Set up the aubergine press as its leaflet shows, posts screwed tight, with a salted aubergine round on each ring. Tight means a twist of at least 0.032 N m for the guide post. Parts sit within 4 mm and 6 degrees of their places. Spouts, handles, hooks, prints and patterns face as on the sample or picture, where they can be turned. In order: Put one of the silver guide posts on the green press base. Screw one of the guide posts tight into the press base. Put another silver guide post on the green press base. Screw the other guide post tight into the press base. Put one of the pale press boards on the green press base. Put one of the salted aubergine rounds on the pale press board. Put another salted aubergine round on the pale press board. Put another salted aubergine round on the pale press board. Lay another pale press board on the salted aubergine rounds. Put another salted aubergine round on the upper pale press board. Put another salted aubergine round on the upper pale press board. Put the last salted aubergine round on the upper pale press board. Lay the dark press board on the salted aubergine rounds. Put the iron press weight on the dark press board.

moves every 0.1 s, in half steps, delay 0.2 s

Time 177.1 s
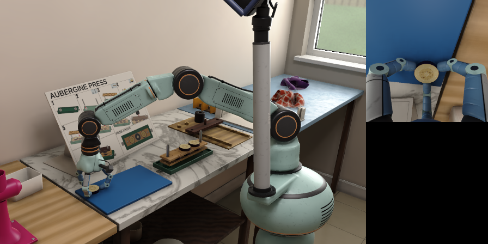C521 R429678543500600501409500458046t500468634i526515634m474515634e507581560

R500498500
R500478500
R500452500
R504424502
R508406507
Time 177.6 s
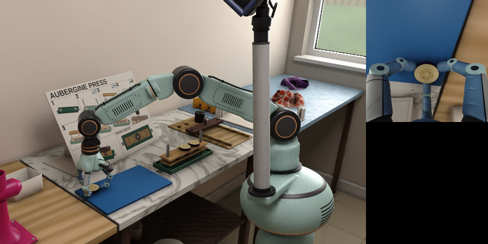C521 R429676543500600501409500458045t500468634i526515633m474515633e507580560

R518400516500502500500
R532408528
R550424542500504497500
R566442555500506497500
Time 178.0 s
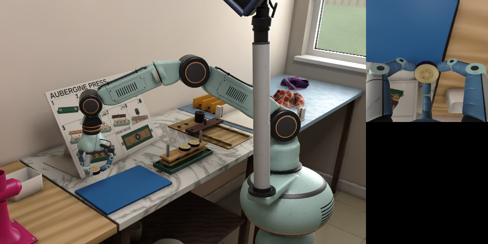C521 R431657545499600501409499459045t500468634i526515633m474515633e513569562

R575468563500508500500
R578486568500508500500
R581494571500508497500
R580498570500506497500
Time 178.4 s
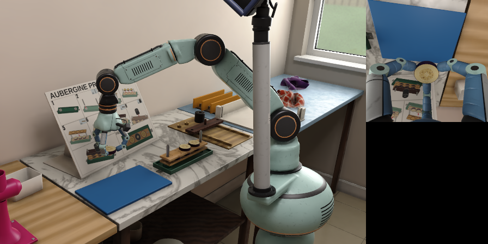C521 R444644556499600500407499463045t500468634i526515633m474515633e525552570

R580500570502506499500
R580500570502508499500
R580500570502508499500
R580502570500506500500
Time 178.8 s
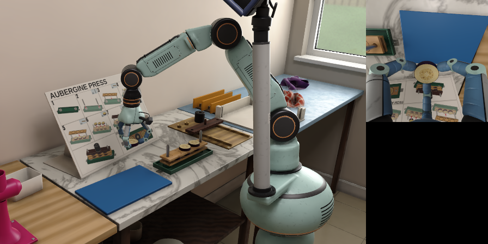C521 R462644572499600500405500468045t500468634i526515633m474515633e539540578

R578502568500506500500
R578504568500508497500
R578514568500508497500
R576528565502506499500
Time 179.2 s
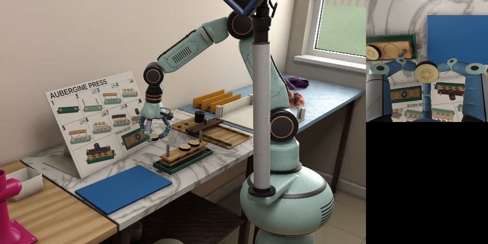C521 R480644587499600500404499473045t500468634i526515633m474515633e553533583

R563550555502506499500
R548566542
R527564525502502499500
R510550510
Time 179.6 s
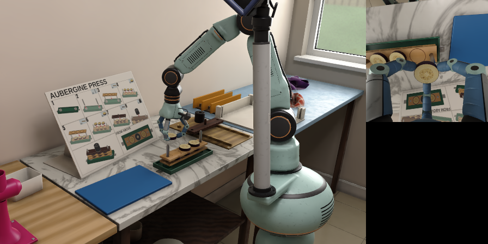C521 R496650601499600500402499478045t500468634i526515633m474515633e561530587

R504526502
hold
R500500500
Ri497499499
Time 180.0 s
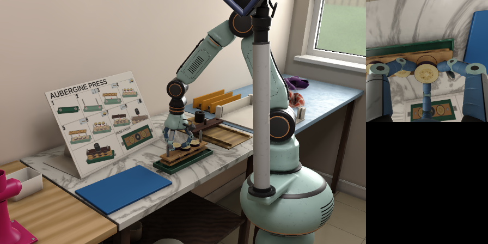C521 R500661605500600500402500479045t500468634i526515633m474515633e556533589

hold
hold
R499512498
R499526498i497499499
R500528500
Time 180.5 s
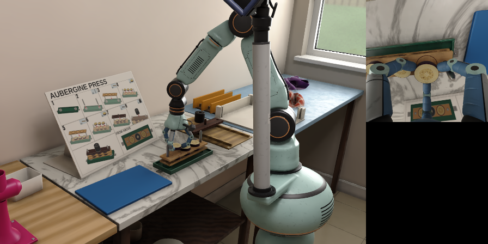C521 R500661605500600501402500479046t500468634i526515633m474515633e556533589

R500524500t500502499i498499499m502499499
Rt500501500i499500500m501500500
R500502500t500499501i501500500m499501500
R500494500t500496504i503501501m497501501
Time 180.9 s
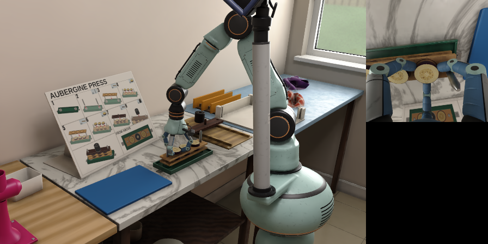C521 R500667604500600501402500479046t500468634i526515633m474515633e552535591

R500490500t500496505i504502503m496502503
Rt500496504i504503504m496502504
Rt500500499
hold
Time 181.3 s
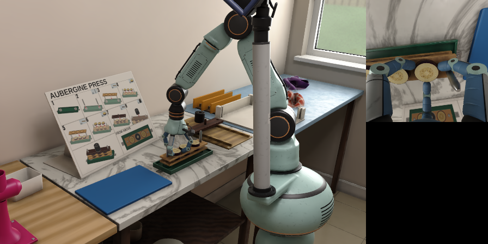C521 R500666604500600501402500479051t500465638i529516634m471516634e552535590

hold
R500480500
R500456500
R502432503
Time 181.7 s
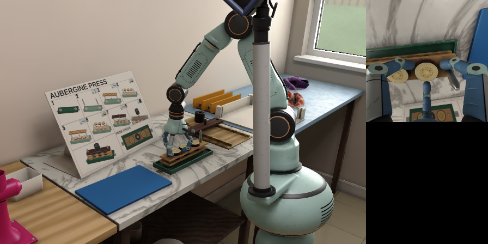C521 R500666604500600501402500479056t500465637i531519637m468518637e552535590

R503414508501502502500t500498503i504502506m496503506
R508406519505506506500t500482510i514508509m486509509
R513412533507510512500t500480509i516509508m484510508
R522430554512516519500
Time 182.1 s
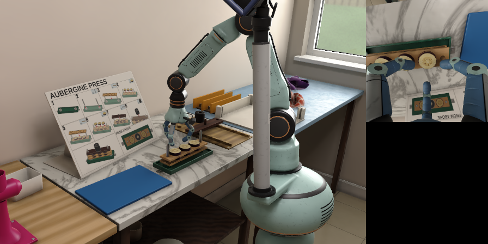C521 R500652605499600501402499479058t500465637i532519639m467518639e563530587

R529454573516520523500
R534478585515522526500m498501500
R536494591515524526500t500499500
R535500594514526522500
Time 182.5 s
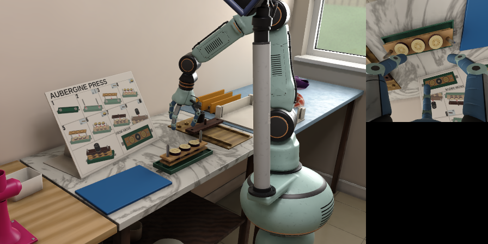C521 R504636617486598510401487490094t500445646i548528647m452528647e580525583

R534502595511526517500
R534502595507526512500
R535502597505526509500
R535502597504526505500
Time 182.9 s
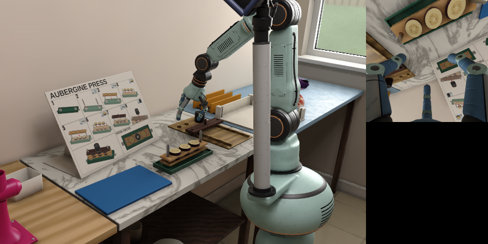C521 R512635638472593523405470506096t500444646i548528647m452528647e584524580

R533502598502526503500
R533502598501526502500
R534502595501526502500
R534502595501526502500
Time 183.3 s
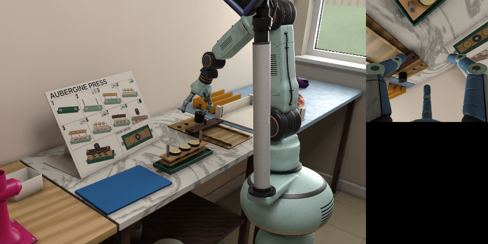C521 R520635659473591530409465524096t500444646i548528647m452528647e580525585

R533502598502526503500
R533504598501526504500
R533510594501526504500
R529530586502522503500
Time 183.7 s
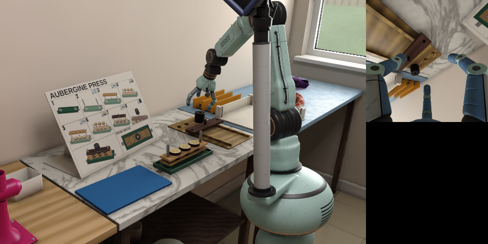C521 R527635681477591535416463541096t500444646i548528647m452528647e575528595

R525554574501520502500
R518576552501514502500
R509586531501508502500
R505572514
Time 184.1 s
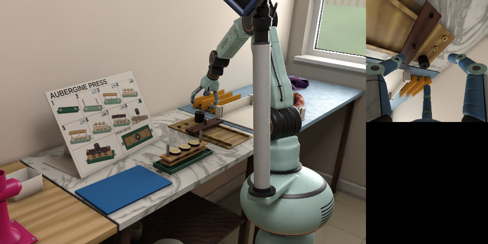C521 R534641700481590538426461555096t500444646i548528647m452528647e571534609

R502550503
R500526500
hold
hold
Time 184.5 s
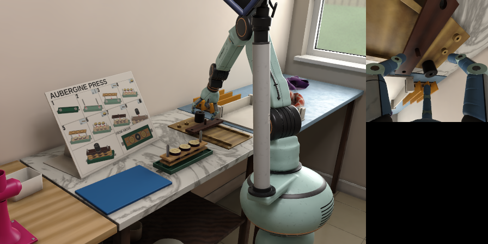C521 R536656704482590539428461557096t500444646i548528647m452528647e568540619

hold
R500500500500502500500
hold
hold
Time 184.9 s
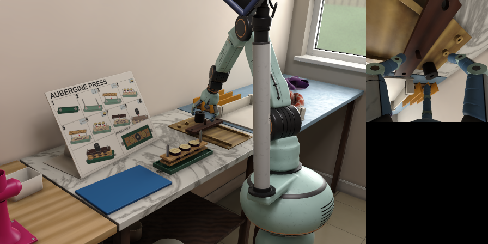C521 R536658704482590540428461557096t500444646i548528647m452528647e567540620

R499506498493498498500
R498512501488498494500
R498514504481500492500
R498518501476500488500
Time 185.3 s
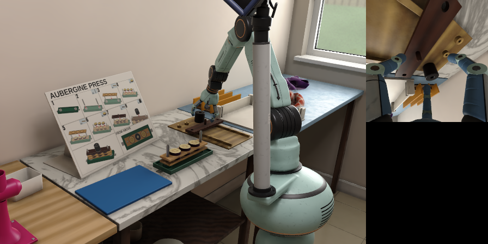C521 R535658704483592537428463558096t500444646i548528647m452528647e567541621

R500520503475500487500
R500520503475500487500
R498518501476500488500
R498520501476500488500
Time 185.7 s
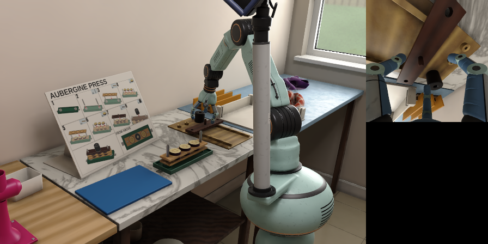C521 R536663704492598520425481564096t500444646i548528647m452528647e565546627

R497526502480500490500
R497530502485500494500
R498532501492500496500
R500530500
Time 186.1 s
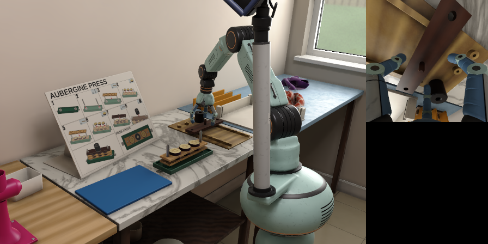C521 R535668704500600503425498566096t500444646i548528647m452528647e561554634

R500520500
hold
hold
Rt500506500i495497500m505497500
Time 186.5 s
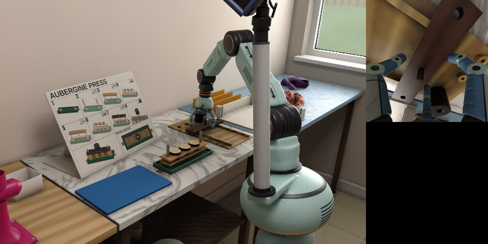C521 R535673704501600501425500566096t500444646i548528647m452528647e560558638

Rt500512500i490494500m510494500
Ri490494499m510494499
Rt500502500i497498500m504498500
Rt500503499i494496499m506496499
Rt500508499i489494499m511493499
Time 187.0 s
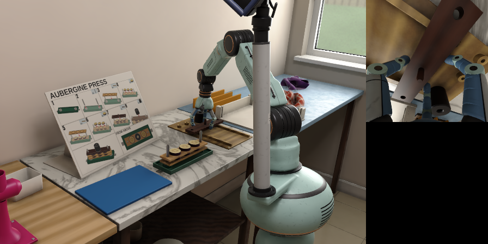C521 R535673704501600501425500566078t500454646i541524647m459524646e560558638

Rt500513498i485491497m515491497
Rt500514498m513492497
Rt500516497i492491497m509491497
Rt500513498i498492499m502492499
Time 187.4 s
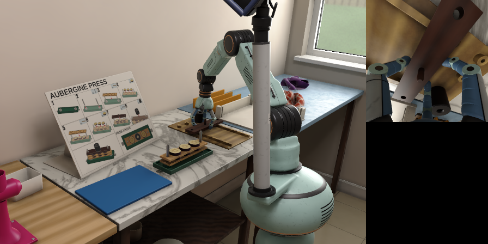C521 R535673704501600501425500566067t500454646i533521646m467521646e560558638

Rt500511498i501492499m499493499
R500496500t500509499i503493500m496493500
R502476499i504494500m496494500
R502452499t500508499m496495500
R498428494t500514497i500491499m499492499
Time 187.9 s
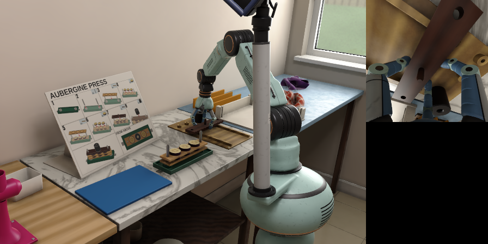C521 R535673704501600501425500566064t500454646i531521645m470521645e560558638

R495412484t500517496i497489498m503489498
R489410466t500516497
R483418449t500515497
R478438429t500514498i499490499m501490499
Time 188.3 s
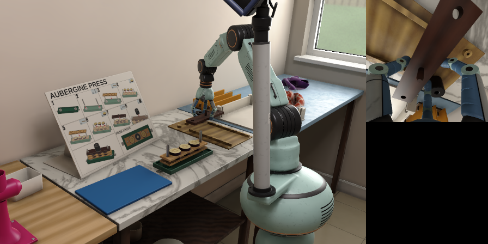C521 R535658702501600501425500566065t500454646i532520646m469521645e562551631

R472458415
R472478408t500515497i499489498m501489498
R469492405
R468498403
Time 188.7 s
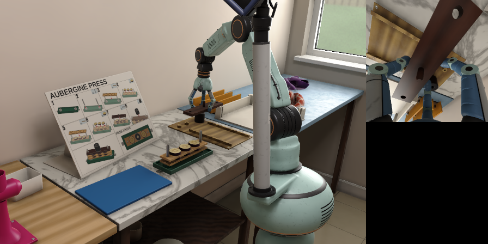C521 R530644688501600502425499566064t500454647i531520646m469520645e564540618

R468498403
R469500402
R471500404
R468500403
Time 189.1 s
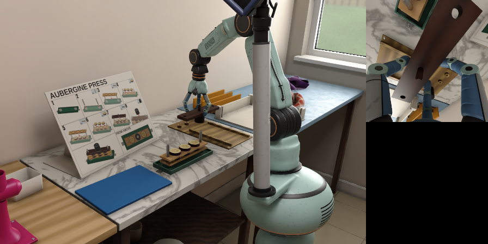C521 R523643666501600502425499566064t500453646i531519645m469519645e565534605

R468500403
R468500403
R468502403
R470508407
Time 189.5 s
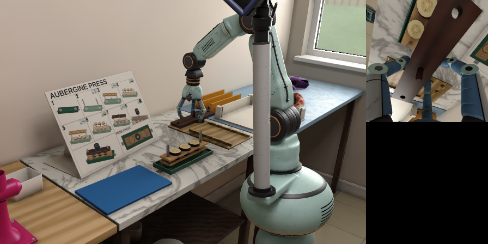C521 R516643645501600502425499566064t500453646i531519645m469519645e568530595

R471514414
R479520438
R488522461
R494516482
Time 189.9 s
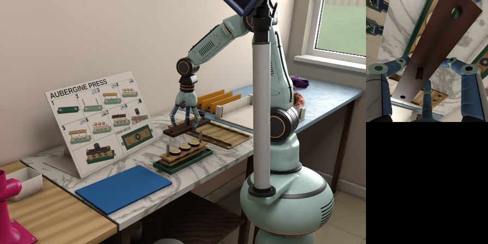C521 R509645624500600502425499566064t500453646i531519645m469519645e569528589

hold
R500500500498500501500
hold
hold
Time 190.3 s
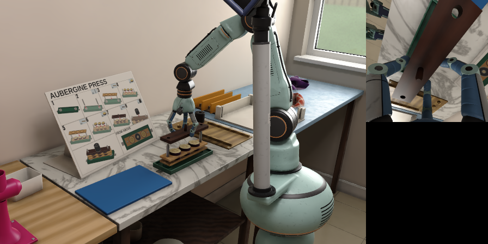C521 R507648619500600501425499566064t500453646i531519645m469519645e567529589

hold
R500512500499500498500
R500524500498502497500
R500528500
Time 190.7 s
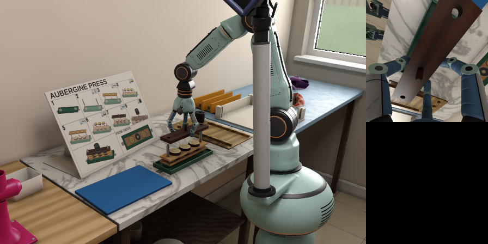C521 R507648619500600501425499566064t500453646i531519645m469519645e567529589

R500528500
R500536500
R500542500
R500536500
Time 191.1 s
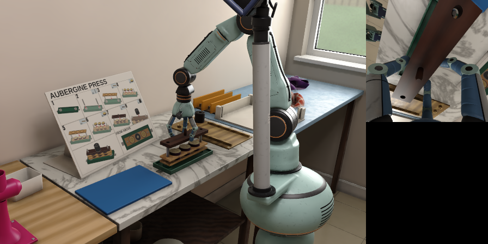C521 R507654619501600500425501566064t500453646i531519645m469519645e563530591

R500526500t500512498i498495499m501493499
R500512500t500504500i500498500m500498500
Rt500499500i501500501m499500501
R500500500t500497500i503501502m497501502
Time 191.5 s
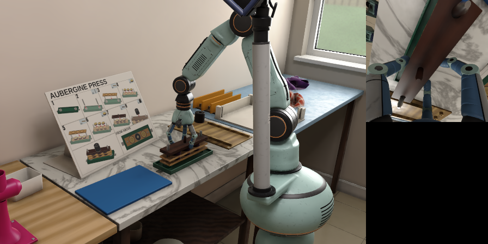C521 R507662619501600500425501566064t500453646i531519645m469519645e558533594

Rt500495500i505502502m495502502
Rt500491500i514507501m486507501
Rt500494500m487507500
Rt500498500
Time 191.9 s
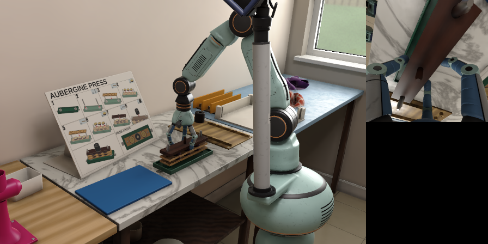C521 R507662619501600500425501566071t500449647i534521647m466521647e558533594

Ri505502499
hold
Rt500501500
Rm499500500
